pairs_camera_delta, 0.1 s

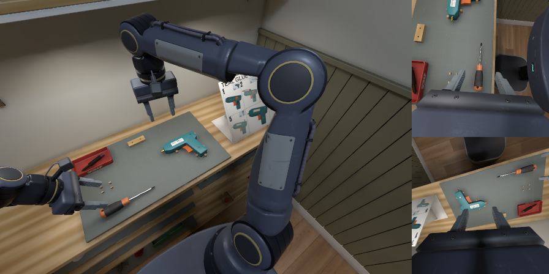R -135 -72 547, 0 65 76, -91 31 -26, 55. L -333 179 557, 45 33 83, 55 63 -55, 70. Base. Camera 1487, 0 -65 -76

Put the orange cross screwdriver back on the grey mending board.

done
